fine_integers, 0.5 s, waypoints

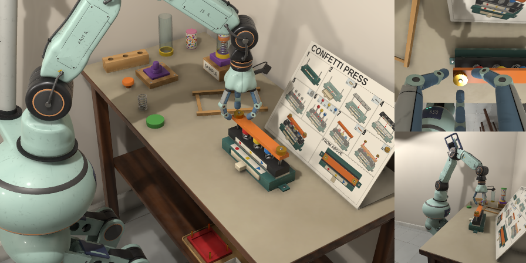R 436 -195 903, 0 1 -100, -49 -87 0, 50, tips 0 -33 147, 29 16 147, -28 16 146. Camera -411 -1371 1895, 42 69 -59, 86 -52 0
43563,-19547,90302,-30339,7950,82,4981,0,-3317,14659,2868,1640,14675,-2809,1636,14623

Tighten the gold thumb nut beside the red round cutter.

43170,-19364,96454,-30400,7964,-41,5050,0,-3361,14614,2863,1636,14687,-2836,1638,14624
